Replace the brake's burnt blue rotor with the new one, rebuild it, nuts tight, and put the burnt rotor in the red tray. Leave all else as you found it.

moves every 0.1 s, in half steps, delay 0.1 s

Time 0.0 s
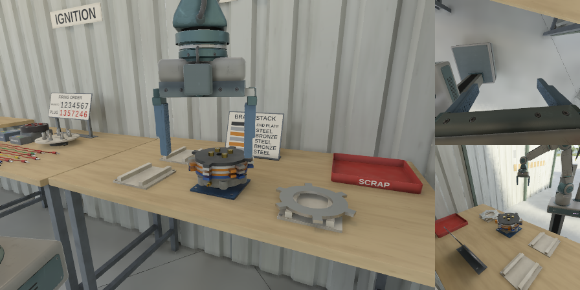C515 R495530338500600500599500487110e412441337

hold
B500500504
B500500513
B500500527
R499500502 B500500541
B500500553
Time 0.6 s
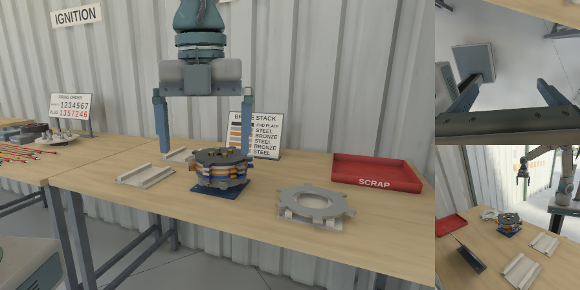C515 R493530343500600500600500492110e411441338

R499500502 B500500562
B500500569
B500500573
R499500502 B500500576
B500500577
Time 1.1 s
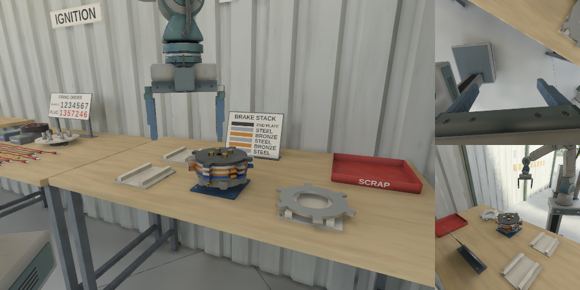C515 R482530371500600500598500519110e404441344

B500500576
B500500571
B500500563
B500500554
R501500498 B500500543
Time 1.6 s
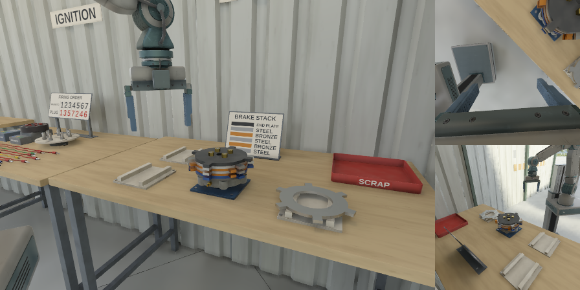C515 R465530392500600500590500543110e396441347

B500500531
B500500517
R503500499 B498500505
B491500499
B479500498
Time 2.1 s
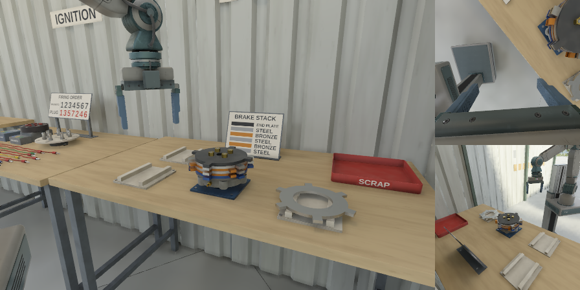C515 R461530396500600499588500548110e395441346

B466500499
B455500500
B446500500
B440500500
B436500500
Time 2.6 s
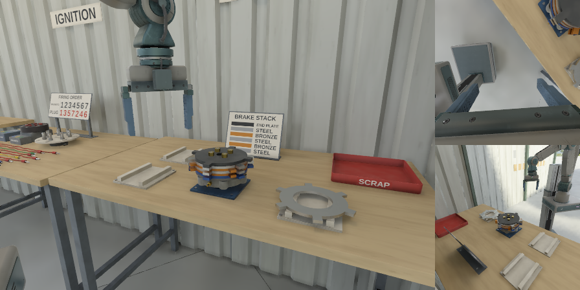C515 R473530374500600499588500548110e407441324

B435500500
B436500499
B440500499
B446500500
B455500500
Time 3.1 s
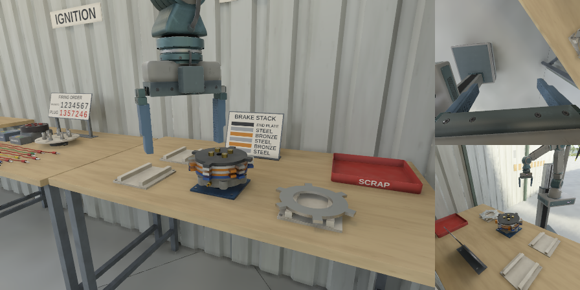C515 R489530344500600500588500548110e422441295

B466500500
B477500500
B489500500
B499500497
B504500491
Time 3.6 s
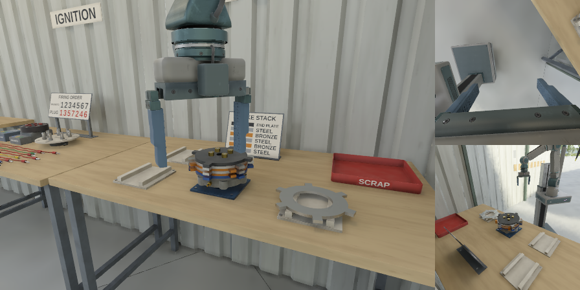C515 R494530335500600500588500548110e428441286

B505500483
B506500475
R501498498 B508500468
B511500461
R501500498 B513500454
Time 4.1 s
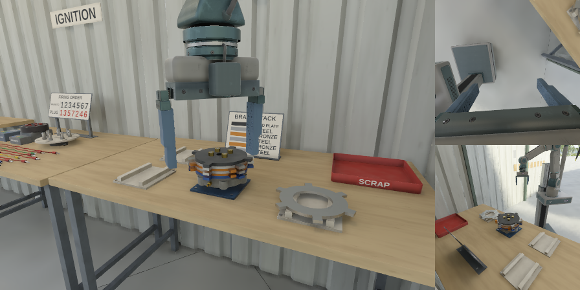C515 R499530332500600500591500541110e428441288

B514499448
B515499442
B517499437
B519499433
B520499428
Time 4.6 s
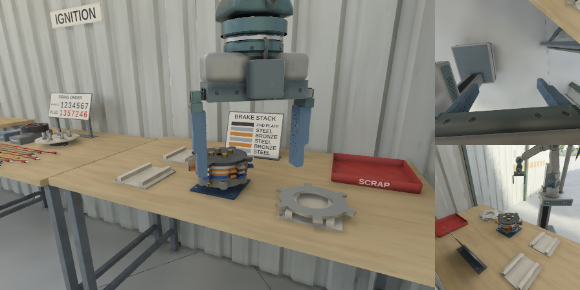C515 R512530320500600500598500518110e433441294

B521498424
B522498420
B523498418
R500500500 B523498417
B523498416
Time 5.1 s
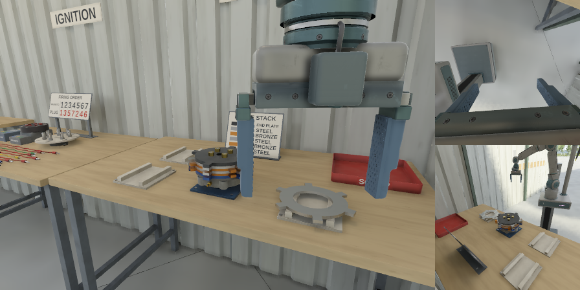C515 R523530302500600500599500488110e440441300

B523498415
B524498415
B524498416
B523498418
B522498421
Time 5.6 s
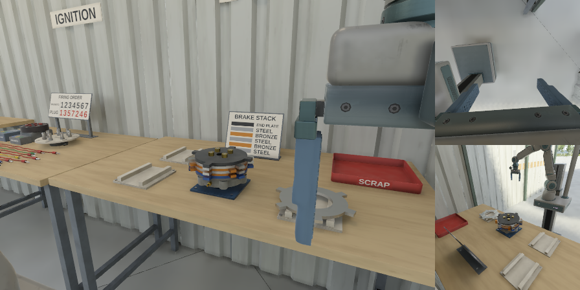C515 R529530279500600500591500458110e450441304

B521498423
B520498427
B519498430
B518498435
B517498440
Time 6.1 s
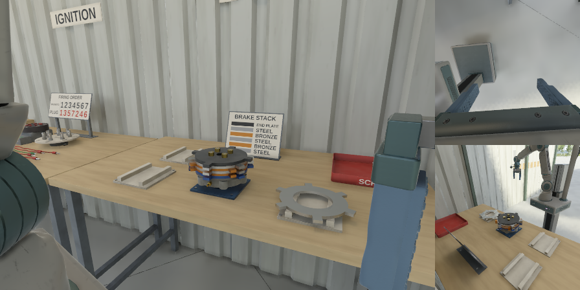C515 R528530259500600500576500435110e458441304

B516499447
B514499453
B511499458
R500500500 B509499463
B508499470
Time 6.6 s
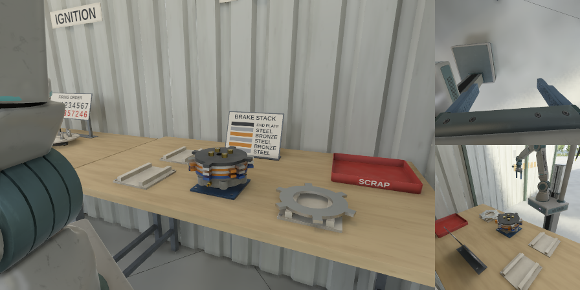C515 R524530247500600500563500423110e464441304

R502500501 B506499478
B504499486
B502499493
R499500502
hold
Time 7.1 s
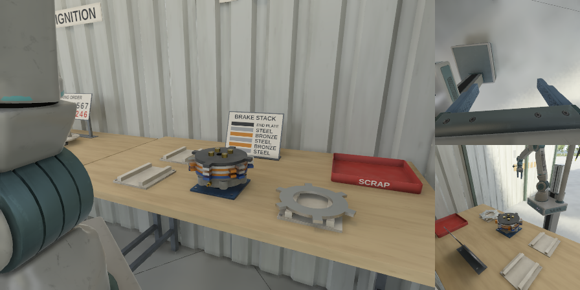C515 R524530244500600500560500420110e466441303

hold
hold
R498502532500506500460 B500500500
R496504567500514500460
R494506599500522500460
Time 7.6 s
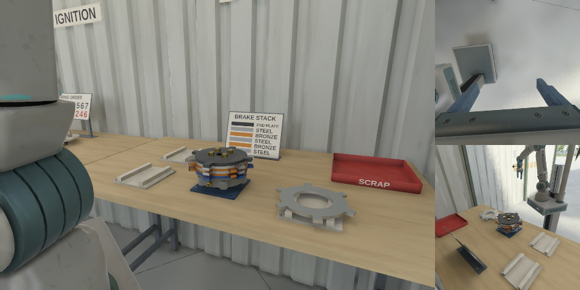C515 R523531249499600500557501418093e464441304

R494508616500526500460
R492510627500528500461
R491510631500530500500
R491510631503530499500
R492510630503530499500
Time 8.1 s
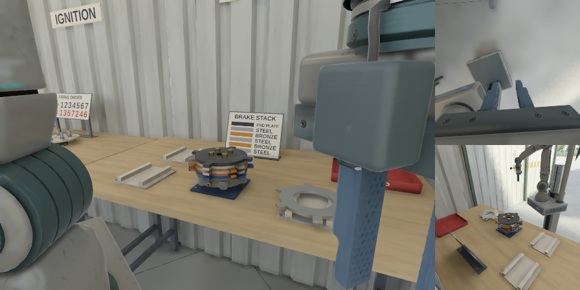C515 R521533285500600500532500405030e445439311

R492508630502528501500
R491508631502528501500
R493510633502530501500
R493510633503530499500
R493510633503530499500
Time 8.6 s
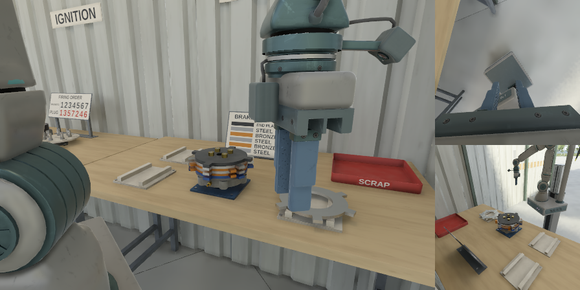C515 R518535316500600499509499400030e439439312

R494510631503530499500
R494510631502528501500
R493510633502528501500
R493508633502530501500
R495508634503530499500
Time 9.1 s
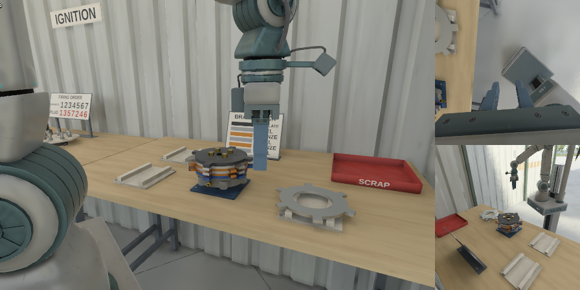C515 R515538355500600499479499402030e448439317

R495510634503530499500
R495510634502530501500
R495510634502528501500
R495510634503528499500
R493510633503530499500
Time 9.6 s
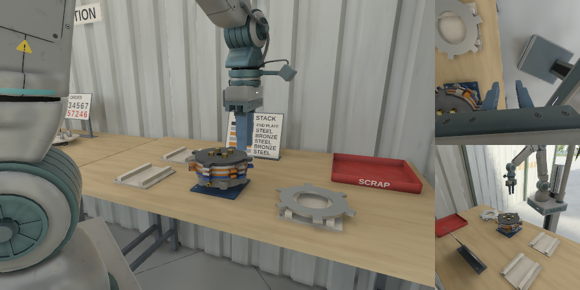C515 R513541390500600499454499411030e465442329

R493510633502530501500
R494510631502530501500
R494510631500530500500e552544581
R494510631501528498500
R494510631503528499500
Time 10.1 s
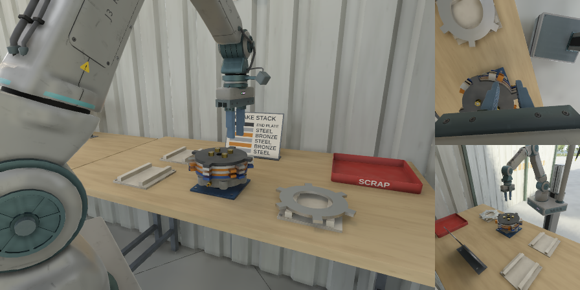C515 R511543422500600499434499425030e477450345

R493510625502528501500
R494510614500526500500
R497508587501520498500
R498504561503514499500
R500500529
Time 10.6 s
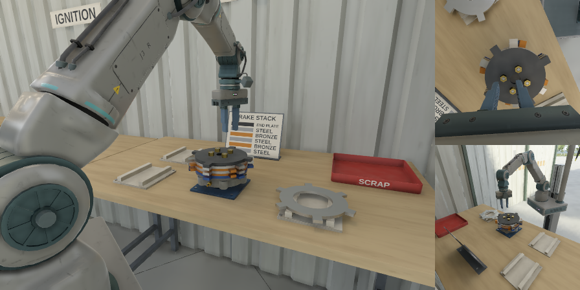C515 R509546452500600499418500442030e482467371

hold
R500500500500500500500
hold
hold
R502524501
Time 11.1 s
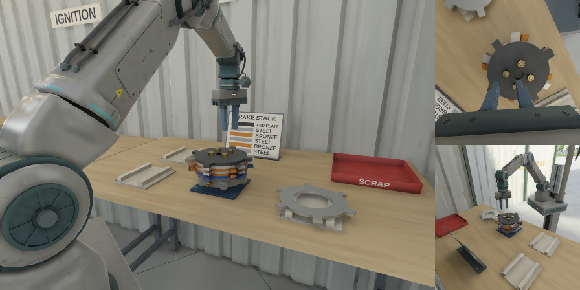C515 R509546453500600500418500443030e482468372

R502548504
R503570507
R502576504
R502566501e515522513
R502544501
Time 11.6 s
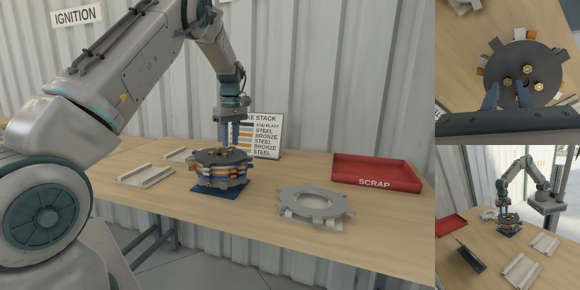C515 R509562454500600500418500443030e484473376

R500522500
hold
hold
hold
R501500498500498500470
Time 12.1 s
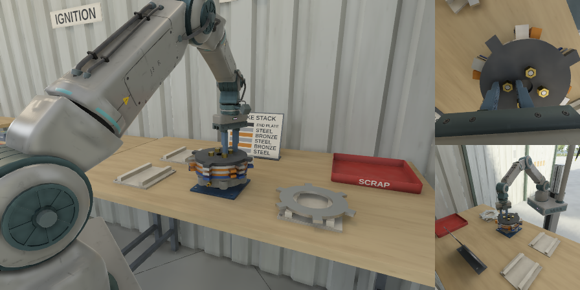C515 R509565454500600500418500443030e485474376

hold
hold
hold
R502500501500492500500
R502500501500450500500
R502500501500406500500
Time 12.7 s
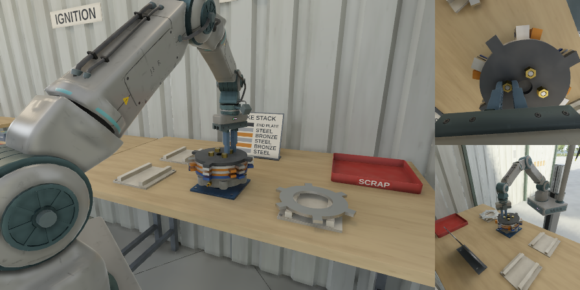C515 R509565454500600500422500437016e486474376

R502500501500384500500
R502500501501378498500e533512486
R502500501501378498500
R502498501500378500500
R502498501500378500500
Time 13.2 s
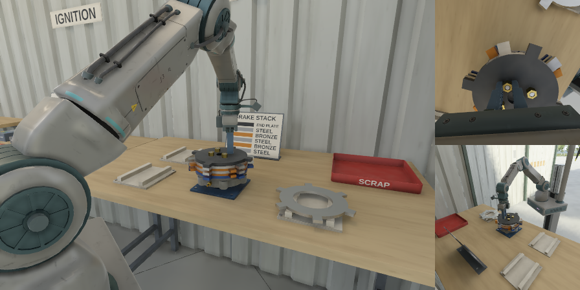C515 R509565454500600500518500402016e494477373

R502498501500378500500
R502498501500378500500e534520489
R502498501502378501500
R502498501502378501500
R502500501500378500500
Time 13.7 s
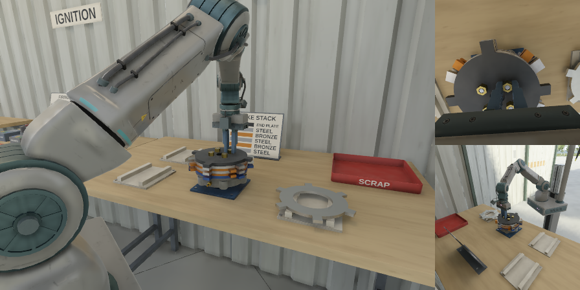C515 R509565454500600499593500464016e500481371

R502500501501380498500
R502500501501380498500e528524490
R503500499500380500500
R503500499502378501500
R503500499500378500500
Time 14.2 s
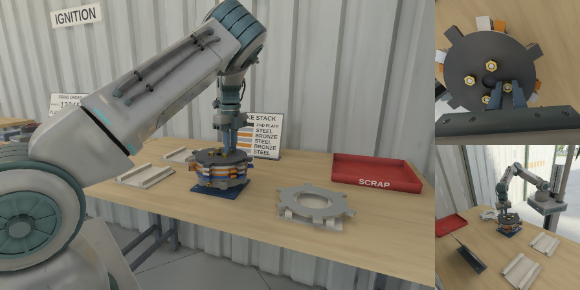C515 R509565454500600499565500576016e508488368

R503500499500380500500e522526496
R503500499500380500500
R503500499500378500500
R503500499500378500500e519528496
R503500499500382500500
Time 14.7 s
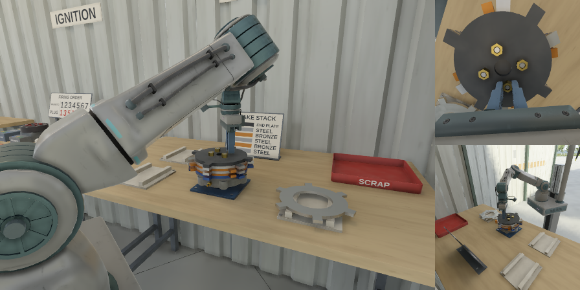C515 R509565454500600499459501591016e513494368

R503500499500390500500
R503500499502406501500
R503500499502444501500
R503500499500480500500
hold
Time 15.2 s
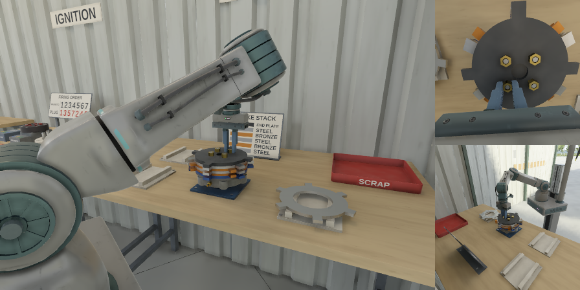C515 R509565454500600500407500536016e515497367

hold
R503500499500552500514e498496499
R503500499500602500500
R503500499500622500500
R498498499500622500500e484476502
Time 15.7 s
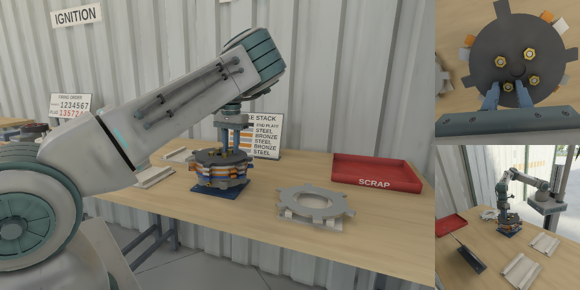C515 R510565454500600500425500566030e514496367

R498500499500620500500
R500500500500620500500
R497498501500620500500e481476507
R497498501500620500500
R500500500499622502500
